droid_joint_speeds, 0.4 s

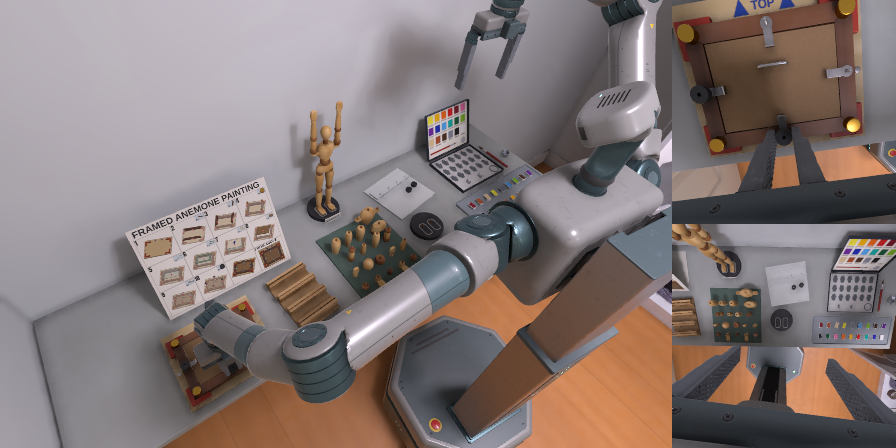R joints 138 18 -93 93 -43 99 -102, 442 -22 601, 0 0 -100, 0 -100 0, 128. L joints 66 106 -103 88 99 -54 -15, 234 795 51, 0 0 -100, 12 -99 0, 24. Torso joints 689. Base. Camera -230 780 1132, 56 -33 -76, -46 -89 5

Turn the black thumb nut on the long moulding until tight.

[0.00, 0.00, 0.00, 0.00, 0.00, 0.00, 0.00, 0.00, 0.12, 0.01, -0.07, 0.00, -0.04, -0.04, -2.05, 1.00, 0.001, 0.000, 0.000, 0.000]
